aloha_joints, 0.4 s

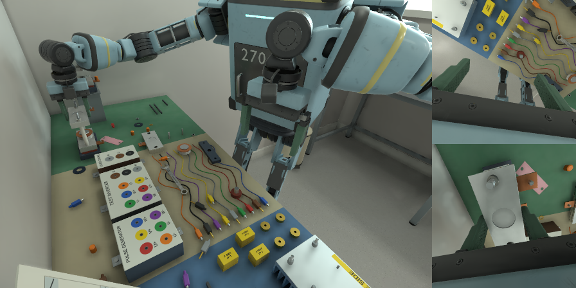R joints 66 47 -43 65 60 -98 117, 535 -475 147, 0 0 -100, -94 35 0, 56. L joints 95 44 -78 117 -90 99 -107, 393 180 268, 0 0 -100, 0 -100 0, 110. Torso joints 505. Base. Camera 791 340 529, -66 -50 -56, -63 78 4
[1.656, 0.764, -1.362, 2.044, -1.571, 1.728, -1.868, 1.00, 1.155, 0.820, -0.743, 1.131, 1.053, -1.706, 2.037, 0.51, 0.505, 0.000, 0.000, 0.000]

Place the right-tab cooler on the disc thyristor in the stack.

[1.655, 0.765, -1.362, 2.045, -1.572, 1.727, -1.868, 1.00, 1.119, 0.803, -0.744, 1.103, 1.038, -1.656, 2.024, 0.42, 0.505, 0.000, 0.000, 0.000]
